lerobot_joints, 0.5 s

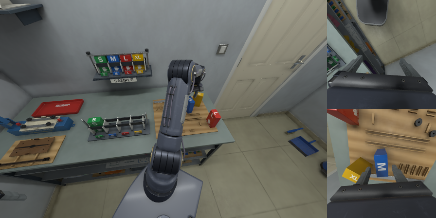R joints 70 27 -25 70 12 65 -51, 95 -723 160, 0 0 -100, 68 73 0, 62. L joints -15 12 2 98 -20 77 23, 409 174 302, 0 0 -100, 0 100 0, 110. Torso joints 566. Base. Head -63 49. Camera 6 -71 737, 29 -59 -75, -89 -45 0
{"right_j1.pos": 69.6, "right_j2.pos": 26.5, "right_j3.pos": -25.2, "right_j4.pos": 70.1, "right_j5.pos": 12.2, "right_j6.pos": 65.5, "right_j7.pos": -50.5, "right_grip.pos": 57, "left_j1.pos": -15.4, "left_j2.pos": 12.2, "left_j3.pos": 2.4, "left_j4.pos": 97.6, "left_j5.pos": -20.1, "left_j6.pos": 77.3, "left_j7.pos": 23.5, "left_grip.pos": 100, "t1.pos": 566.3, "forward.pos": 0.0, "left.pos": 0.0, "turn_left.pos": 0.0, "pan.pos": -63.4, "tilt.pos": 48.9}

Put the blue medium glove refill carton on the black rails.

{"right_j1.pos": 70.1, "right_j2.pos": 29.4, "right_j3.pos": -24.6, "right_j4.pos": 72.5, "right_j5.pos": 13.3, "right_j6.pos": 60.5, "right_j7.pos": -50.7, "right_grip.pos": 53, "left_j1.pos": -15.3, "left_j2.pos": 12.2, "left_j3.pos": 2.4, "left_j4.pos": 97.7, "left_j5.pos": -20.1, "left_j6.pos": 77.3, "left_j7.pos": 23.4, "left_grip.pos": 100, "t1.pos": 566.3, "forward.pos": 0.0, "left.pos": 0.0, "turn_left.pos": 0.0, "pan.pos": -63.2, "tilt.pos": 48.9}
